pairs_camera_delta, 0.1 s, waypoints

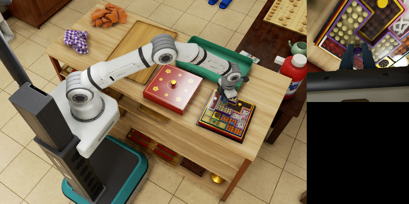R 363 -12 1501, 3 56 83, 31 78 -54, 15. Base. Camera 1314, -2 -56 -83

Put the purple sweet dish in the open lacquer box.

position x=+0 y=+6 z=+8 rotation rx=+0.0 ry=+0.1 rz=+0.1 grip=-15 | base forward=+0 left=+0 turn_left=+0.0
